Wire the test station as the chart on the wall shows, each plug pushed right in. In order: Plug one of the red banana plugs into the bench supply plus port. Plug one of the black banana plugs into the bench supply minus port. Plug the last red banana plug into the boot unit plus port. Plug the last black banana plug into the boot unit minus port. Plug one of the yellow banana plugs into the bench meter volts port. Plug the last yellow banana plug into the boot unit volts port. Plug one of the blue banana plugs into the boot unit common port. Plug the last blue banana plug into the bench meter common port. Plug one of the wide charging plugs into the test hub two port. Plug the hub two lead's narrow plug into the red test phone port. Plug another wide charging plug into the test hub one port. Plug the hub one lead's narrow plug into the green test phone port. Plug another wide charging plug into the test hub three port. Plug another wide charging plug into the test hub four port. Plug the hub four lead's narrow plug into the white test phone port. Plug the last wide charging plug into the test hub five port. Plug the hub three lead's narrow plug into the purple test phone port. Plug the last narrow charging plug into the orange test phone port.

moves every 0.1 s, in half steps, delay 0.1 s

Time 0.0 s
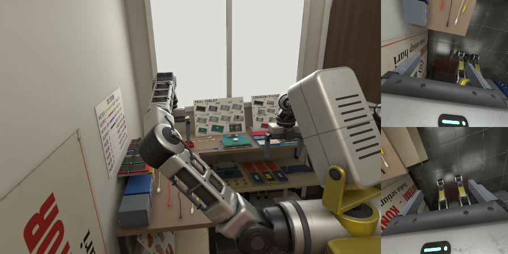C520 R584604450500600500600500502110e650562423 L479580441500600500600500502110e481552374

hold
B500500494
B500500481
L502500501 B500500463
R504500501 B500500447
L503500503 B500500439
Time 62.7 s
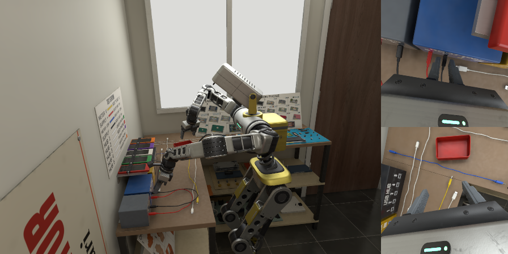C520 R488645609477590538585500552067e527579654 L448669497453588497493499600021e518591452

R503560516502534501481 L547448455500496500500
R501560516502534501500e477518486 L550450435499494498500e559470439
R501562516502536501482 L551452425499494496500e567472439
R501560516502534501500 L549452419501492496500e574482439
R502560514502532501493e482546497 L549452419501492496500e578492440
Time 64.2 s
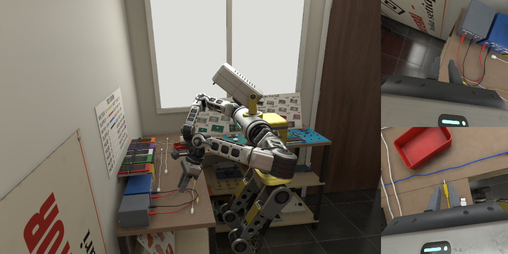C520 R489672616498588548600500505019e516593649 L484633445457590491478499598021e570593417

hold
hold
R501518498500502500500
R501534498e493526498
R500538500500502500500e493534498
R500532500e496528499
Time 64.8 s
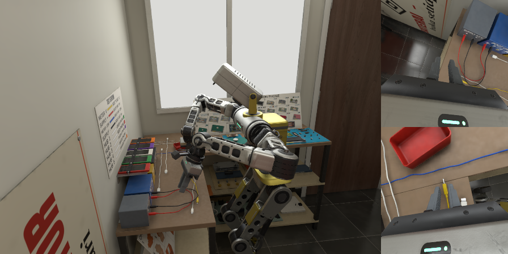C520 R489675615498588548600500505019e515596649 L484633445458590491478500597021e570594417

R500520500
hold
hold
R500500500500500500481
hold
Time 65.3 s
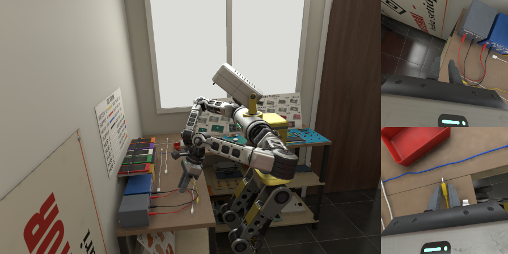C520 R489680615498588548600500504019e515599649 L484633445458590491478500597021e570594417

hold
hold
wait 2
R500476500
R497448505
R487426518500498500500 L502500499
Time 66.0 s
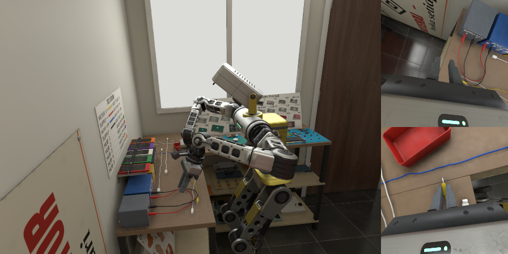C520 R489676615498588548600500504009e515599649 L484633445458590491478500597021e570594417

R473418535500496500500
R461420551500494500500
R453426562502492499500
R448430565502490499500e531476520
R446430566500490500500e530476518
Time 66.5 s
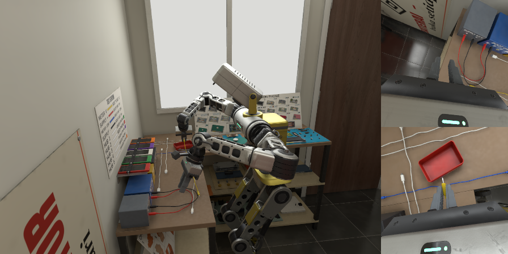C520 R480656627496588548600500509009e524592656 L484633445458590491478500597021e571594417

R448430565501490502500
R448428565501490502500
R445426560500486500500
R444426552502480499500
R451430531502472501500
